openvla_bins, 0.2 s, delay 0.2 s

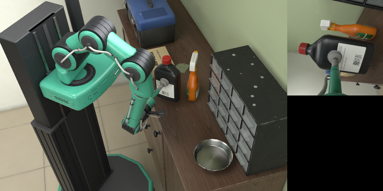R 92 -59 1535, 50 -63 60, 29 77 57, 0. Camera 1185, -8 -71 -70

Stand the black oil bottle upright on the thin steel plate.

136 97 145 128 127 128 0
